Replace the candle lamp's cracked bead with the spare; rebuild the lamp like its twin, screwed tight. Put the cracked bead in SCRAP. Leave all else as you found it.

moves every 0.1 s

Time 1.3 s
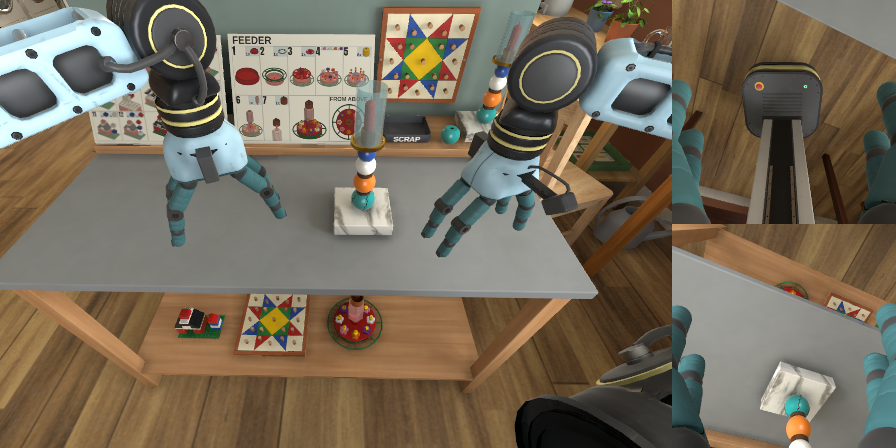C547 R548585322500600500407500464112t519434631i519566631m481566631r481434631e611538279 L462577321500600500593500536112t519566631i519434631m481434631r481566631e410534265 E478547

R500499498t500501500i500499500m500499500r500501500 L499499498t500499500i500501500m500501500r500499500
Rt500512500i500488500m500488500r500512500 L496497496500502500500t500488500i500512500m500512500r500488500
L490494493500505500500
Rt500511500i500489500m500489500r500511500 L479488487500511500500t500489500i500511500m500511500r500489500
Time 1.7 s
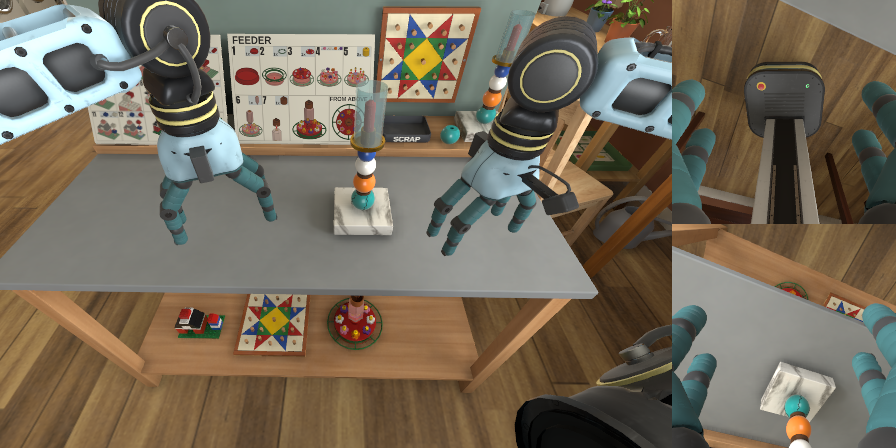C547 R549585322499600500407499464094t519445631i519556632m481556632r481444632e611538279 L460576320500600500594500533095t519555631i519444631m481444631r481556631e409534265 E478547

Rt500511499i500490499m500490499r500510499 L467481481500517500500t500489500i500511500m500511500r500489500
Rt500511500i500490500m500490500r500510500 L458475476500521500500t500490500i500511500m500511500r500489500
Rt500501500i500499500m500499500r500501500 L453472473500524500500t500490501i500515501m500515501r500485501
Rt500511500i500482500m500482500r500518500 L451471472500525500500t500497500i500503500m500503500r500497500e468488466
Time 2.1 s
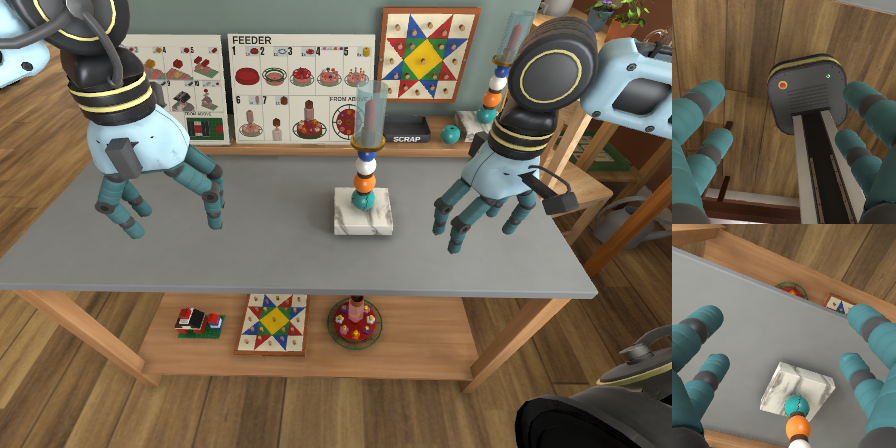C547 R549585322499600500407499464078t519453631i519548632m481548632r481452632e611538279 L448569313500600501599500512071t519544632i519457632m481457632r481543632e400533258 E478547

R500500499t500503500i500496500m500496500r500504500 L450471472500526500500t500492500i500512500m500512500r500488500e471485464
L450471471499526500500t500478496i500531494m500531494r500469494e474482461
Ri500503499m500503499r500497499 L450470471499526500500t500502499i500498499m500498499r500502499e477482459
L450470471499526500500e480483459
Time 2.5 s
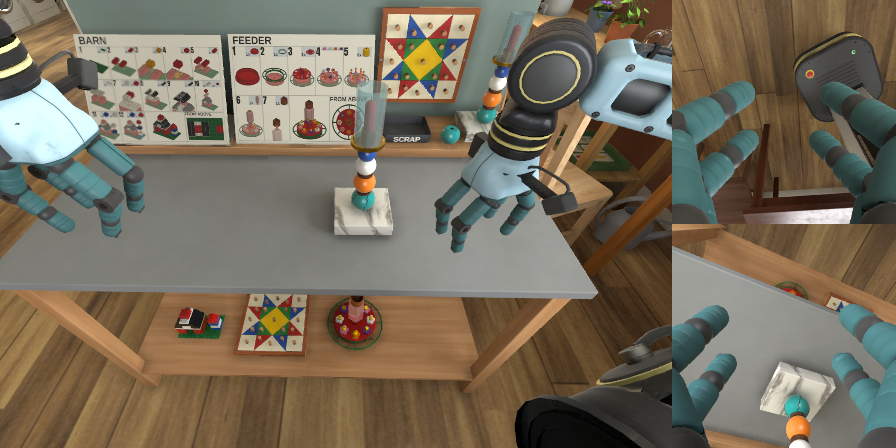C547 R549585322499600500407499464068t519458631i519542631m481542631r481458631e611538279 L434561306500600501599500487040t519531630i519474630m481474630r481526630e391528246 E478547

L449470471499526500500e483484459
L452472472500525500500e487486463
L457475475500523501500e490489467
L467480480500518501500e494492475
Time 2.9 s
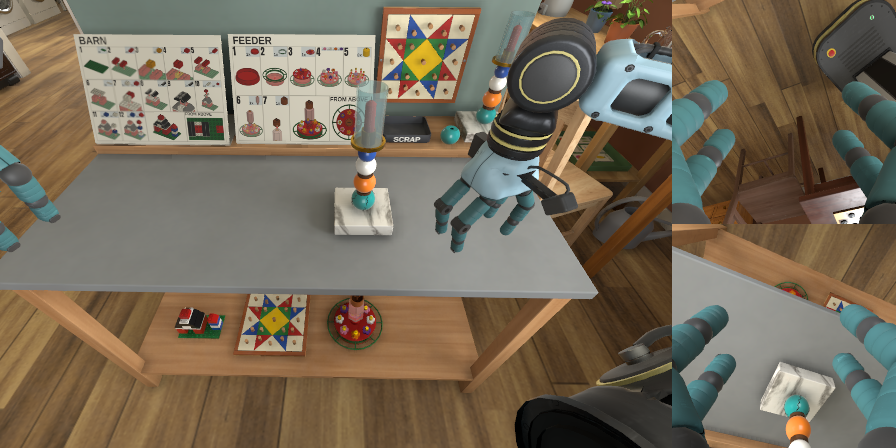C547 R549585322499600500407499464069t519458631i519543631m481543631r481457631e612538279 L418551297501600501591500458071t519544631i519457631m481457631r481543631e386523234 E478547

L477486486500512501500e497494484
L487492492499507500500e499495491
hold
L497498498
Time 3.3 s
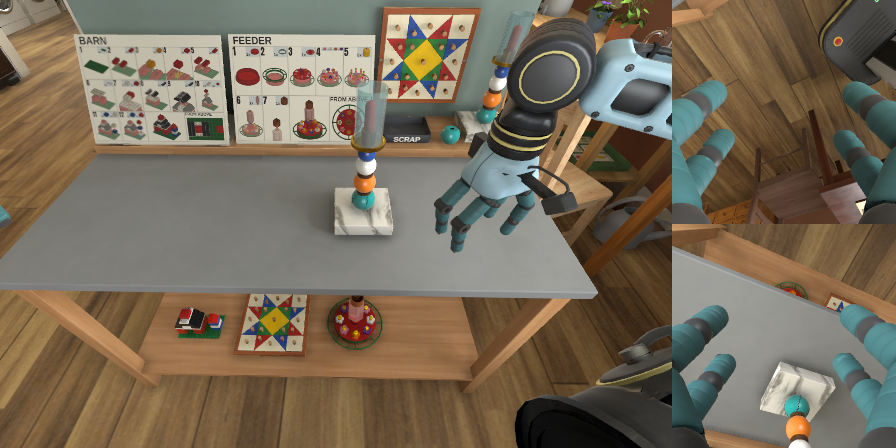C547 R549585322500600500407499464069t519458631i519543631m481543631r481457631e611538279 L413549295501600500587499451072t519544631i519456631m481456631r481544631e385522229 E478547

hold
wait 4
R500499498 L500499498
R500499497
hold
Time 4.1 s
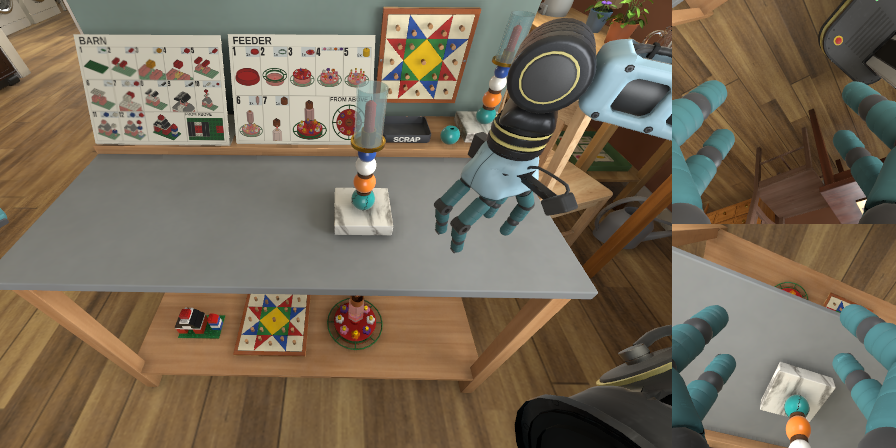C547 R549585322500600500407499464069t519458631i519543631m481543631r481457631e611538279 L413549294500600500587499451072t519544631i519456631m481456631r481544631e385522229 E478547

hold
hold
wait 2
R500499500501501501500
R498498502502501504500
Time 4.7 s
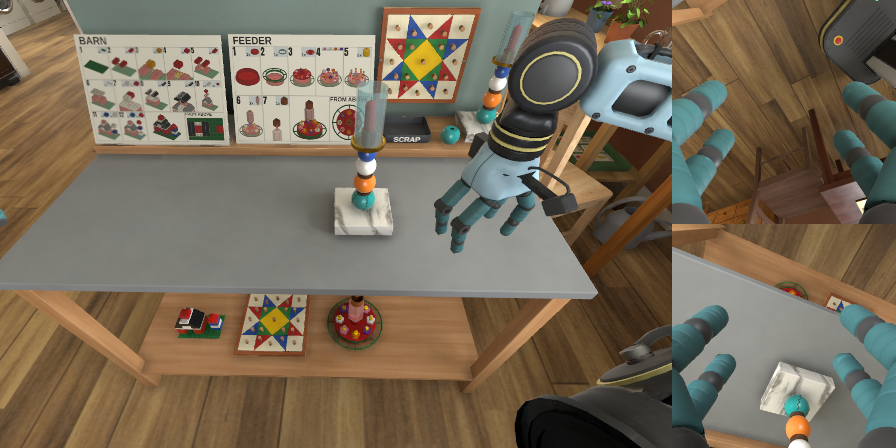C547 R549585322499600500407499464069t519458631i519543631m481543631r481457631e612538279 L413549294500600500587499451072t519544631i519456631m481456631r481544631e385522229 E478547

R495498505503502507500
R490497508504502511500
R484496510504502514500e503530505
R476494512505501517500e501538509
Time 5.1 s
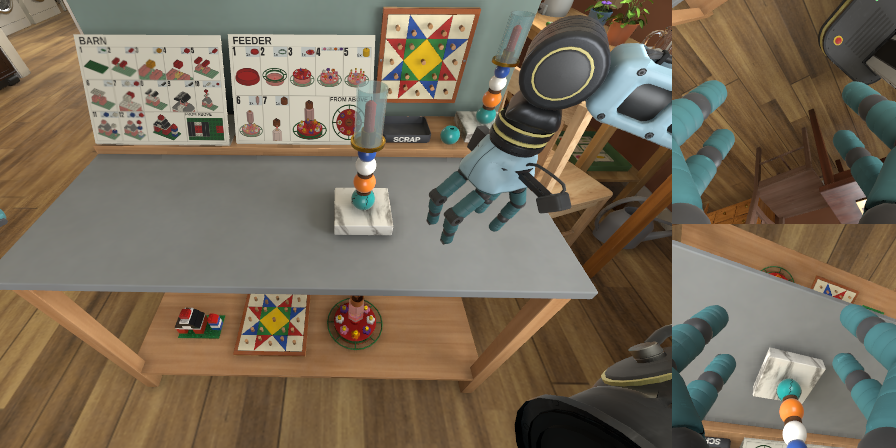C547 R545584325487599504407489466069t519458631i519543631m481543631r481457631e613545280 L413549294500600500587499451072t519544631i519456631m481456631r481544631e385522229 E478547

R467491513506499519500e494542517 L500500498e500501501
R456487513507496520500e487544526
R444481511509492520500e477540535
R432474507510488518500e468533544
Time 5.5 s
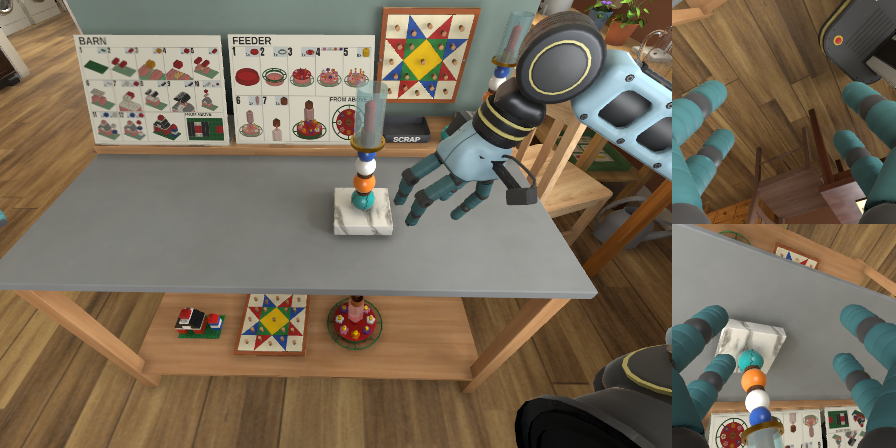C547 R530580330466594510412473460069t519458631i519543631m481543631r481457631e610559286 L413549294500600500587499451072t519544631i519456631m481456631r481544631e385522229 E478547

R424467502512485516500e459521549
R420461495514482513500e452507551
R419457487517481509500e447494550
R421456479519480506500e446480545
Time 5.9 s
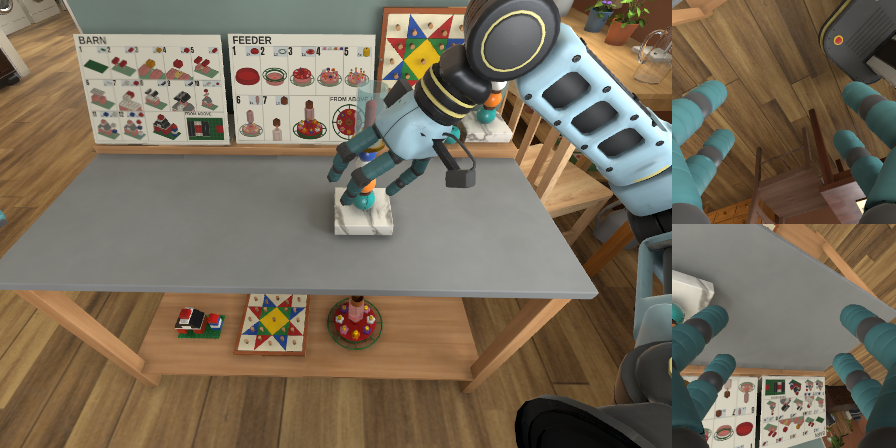C547 R505568329452586516426470440069t519458631i519543631m481543631r481457631e596563302 L413549294500600500587499451072t519544631i519456631m481456631r481544631e385522229 E478547

R426457474520481502500e445469539 Le500501501
R434461470520483500500e448461530
R444466470520485498500e453459522
R454473471519488497500e458459514
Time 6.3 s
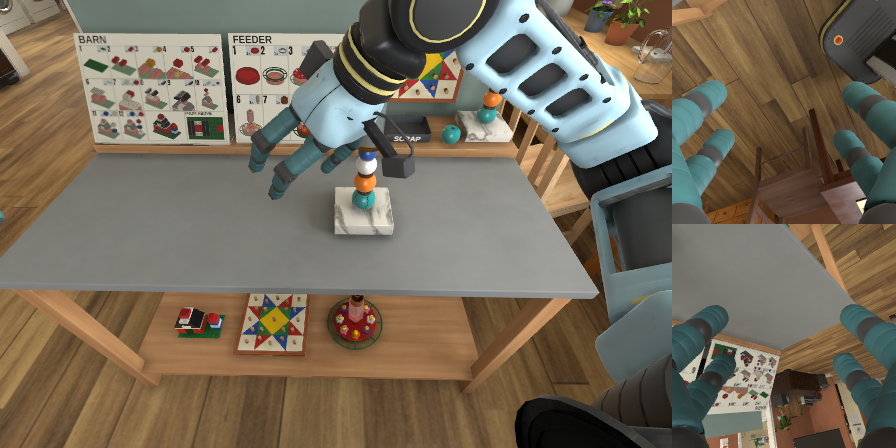C547 R485556321449583525438486423069t519458631i519543631m481543631r481457631e579552313 L413548294500600500587499451072t519544631i519456631m481456631r481544631e385522229 E478547

R464479475517490497500e467464508 L501499499
R474485480513493497500e475471504
R484490486509495498500e484482502
R492494492e491491501
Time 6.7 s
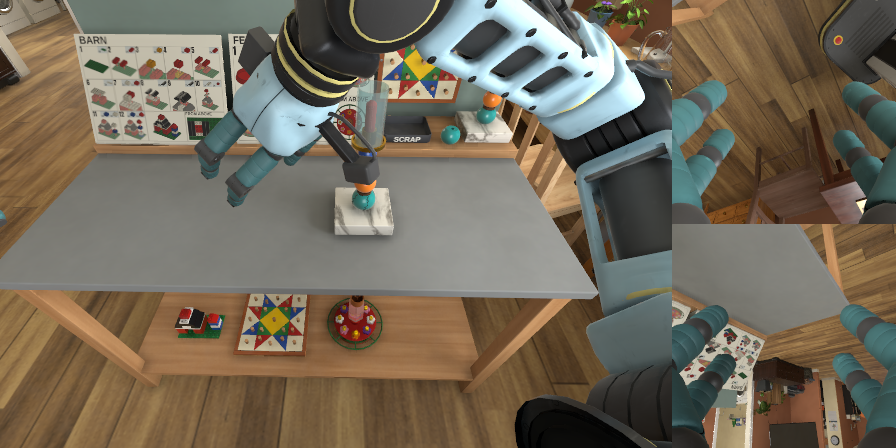C547 R476552315450580533444499417069t519458631i519543631m481543631r481457631e570542316 L413549294500600500587499451072t519544631i519456631m481456631r481544631e385522229 E478547

Re497496500
hold
hold
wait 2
R501503499e500504500 L501503499e501502500
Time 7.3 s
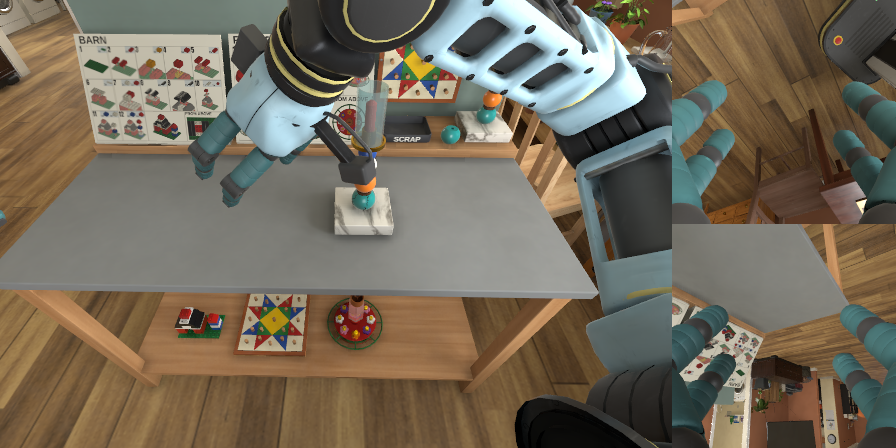C547 R476551314450580533445500417069t519458631i519543631m481543631r481457631e569541316 L413548294501600500587499451072t519544631i519456631m481456631r481544631e385522229 E478547

R501510499e500511500 L501510499e501509500
R501520499e500521500 L501519499e500519500
R501528499e500528501 L501528499e499527500
R500533500e501532501 L500533499e498530500
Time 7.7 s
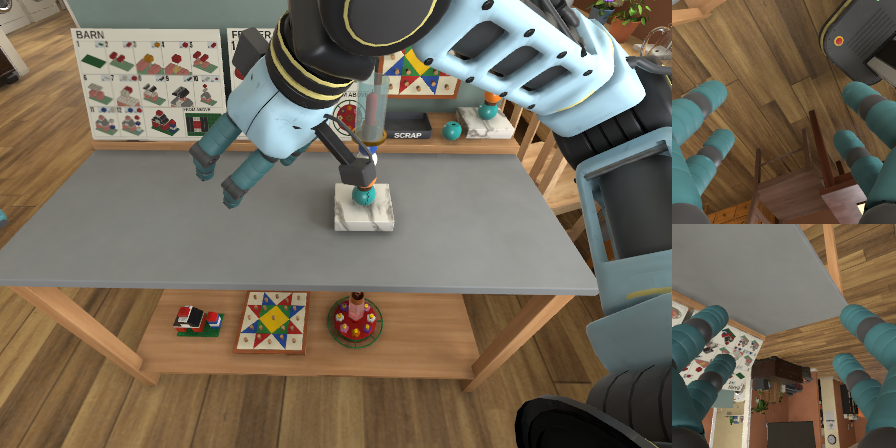C547 R476552315450580533445500417069t519458631i519543631m481543631r481457631e569542316 L413549294501600500587499451072t519544631i519456631m481456631r481544631e385522229 E478547

R500531499e501530500 L500532499e499529500
R500529499e500529500 L501529499e500529500
R501528498e500529500 L501528499e500529501
R501528499e500529500 L501527499e500529501
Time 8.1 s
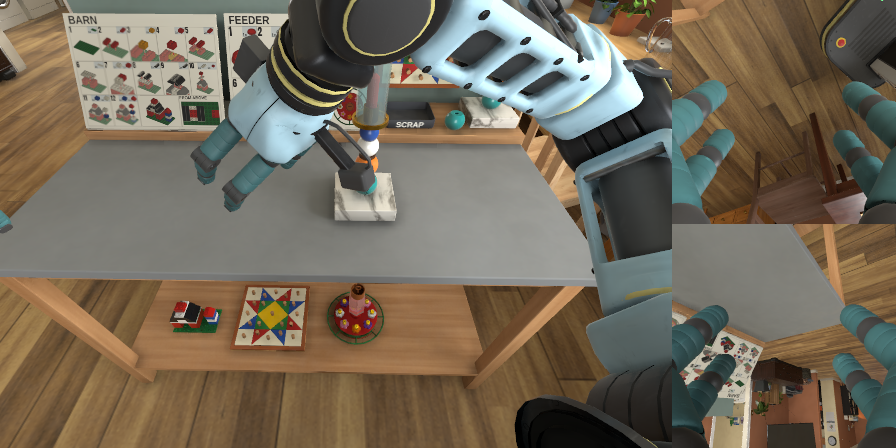C547 R476553315450580533445500417069t519458631i519543631m481543631r481457631e569543316 L413550294501600500587499450072t519544631i519456631m481456631r481544631e385523228 E478547

R501524499e499527500 L501523499e501527501
Re498520500 L501515499e502520502
L501507499
hold
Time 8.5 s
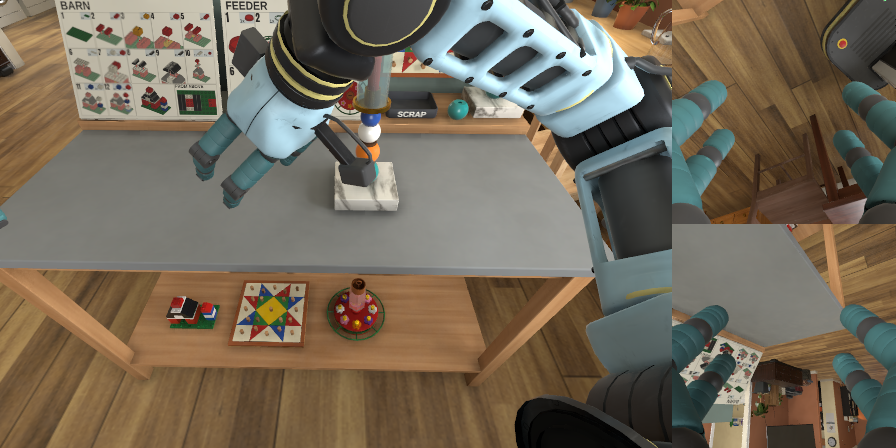C547 R476551314450580533445500417069t519458631i519543631m481543631r481457631e569541316 L413549294501600500587499451072t519544631i519456631m481456631r481544631e385522229 E478547

hold
hold
hold
B504498495
